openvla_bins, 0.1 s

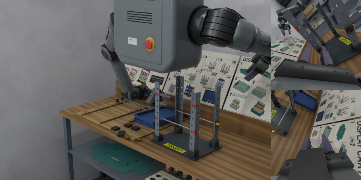R 542 -73 1729, -41 55 73, 35 -64 68, 41. L 169 62 1871, 65 22 -73, -49 86 -18, 34. Base. Camera 754, -1 -96 -28

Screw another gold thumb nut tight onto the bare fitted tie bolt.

128 128 128 128 128 128 112 128 128 128 128 128 128 92 128 128 128
